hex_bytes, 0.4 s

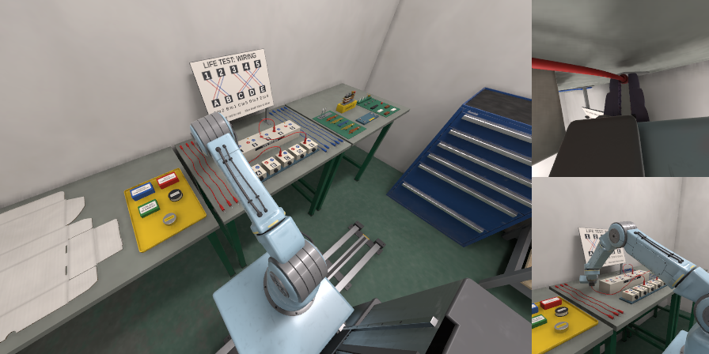R -254 620 778, 4 71 71, -100 0 5, 11. Base. Camera 1497, 0 74 67, 100 0 0

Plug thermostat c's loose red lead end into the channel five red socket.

4FD68752681A7959A8FFF800800800
